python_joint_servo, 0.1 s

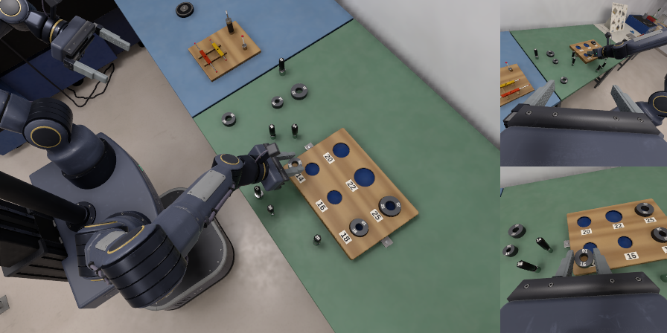R joints 25 29 29 120 51 -34 112, 553 -241 91, 76 -9 -64, -11 -99 0, 37. L joints -12 -33 -12 129 30 51 123, 307 154 311, 53 -69 -49, -70 -68 22, 110. Torso joints 496. Base. Camera 364 -525 925, 10 38 -92, 83 -53 -13
right.servo_j([0.434, 0.509, 0.502, 2.097, 0.884, -0.601, 1.951])
right.gripper.move(0.037)
left.servo_j([-0.204, -0.579, -0.205, 2.257, 0.516, 0.894, 2.145])
left.gripper.move(0.110)
torso.move(0.496)
base.move(0.000, 0.000, 0.000)

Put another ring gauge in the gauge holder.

right.servo_j([0.471, 0.516, 0.475, 2.033, 0.919, -0.588, 1.927])
right.gripper.move(0.000)
left.servo_j([-0.204, -0.579, -0.203, 2.255, 0.515, 0.896, 2.147])
